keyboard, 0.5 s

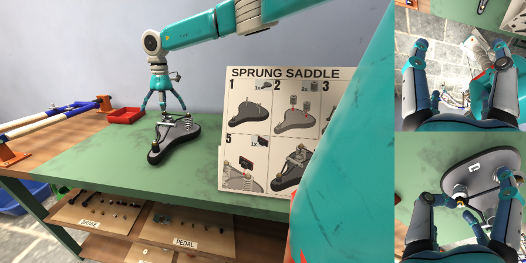R -130 170 497, -1 100 -1, 14 -1 -99, 18, tips 0 -16 111, 79 0 120, 0 15 112, -82 0 119. L -252 -247 142, 0 100 0, 66 0 75, 126, tips 0 73 123, 73 0 123, 0 -73 123, -73 0 123. Base. Head -49 29. Camera 279, 0 48 88, 100 0 0

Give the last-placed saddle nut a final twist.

R> d35 r12 s8 q54 j1 z2 index 9 0 -6 ring -7 0 -5
